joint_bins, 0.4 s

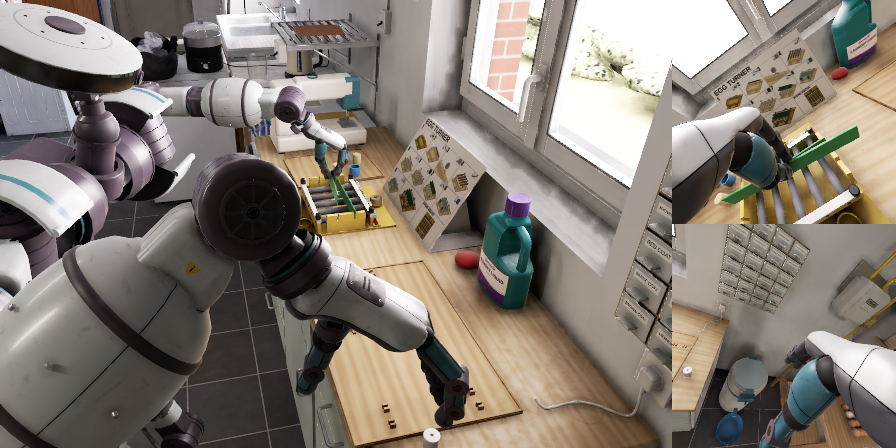R joints 98 72 -45 112 78 -94 34, 622 -423 478, 0 0 -100, 100 0 0, 119, tips 21 -14 152, 30 130 154, 6 130 155. L joints 123 123 -106 121 67 -57 24, 378 694 165, 0 0 -100, -93 -36 0, 0, tips 21 -49 153, 31 -67 155, 5 -69 154. Torso joints 518. Base. Camera 644 -823 922, -14 84 -52, 99 17 1

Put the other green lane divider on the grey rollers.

127 128 128 128 128 129 128 255 128 128 128 128 128 128 128 128 128 130 131 109 112 127 148 113 0 128 128 128 128 128 128 128 128 128 129 128 128 128
